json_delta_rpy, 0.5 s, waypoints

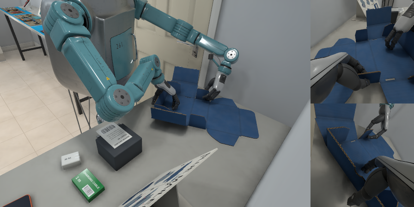R 334 -26 26, -18 -5 -98, 95 26 -18, 84, tips 15 -3 125, 21 96 126, 4 97 125. L 514 111 40, -51 9 -86, -30 92 27, 10, tips 15 -33 125, 21 -60 125, 4 -57 125. Base. Camera 518 -745 555, -24 78 -58, 95 32 3

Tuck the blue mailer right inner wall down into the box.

{"right": {"position": {"x": -1.9, "y": -2.3, "z": -11.9}, "rotation": {"roll": -0.7, "pitch": 2.4, "yaw": 0.0}, "grip": 0.73, "thumb": {"thumb_x": 0.6, "thumb_y": 8.6, "thumb_z": 0.4}, "index": {"index_x": 0.0, "index_y": -4.8, "index_z": 0.4}, "middle": {"middle_x": 0.0, "middle_y": -5.1, "middle_z": 0.9}}, "left": {"position": {"x": 1.2, "y": 0.1, "z": -1.1}, "rotation": {"roll": 0.0, "pitch": 0.1, "yaw": 0.0}, "grip": 0.03, "thumb": {"thumb_x": -0.2, "thumb_y": -2.4, "thumb_z": -0.2}, "index": {"index_x": 0.0, "index_y": 8.5, "index_z": 0.2}, "middle": {"middle_x": 0.0, "middle_y": 2.7, "middle_z": -0.1}}}
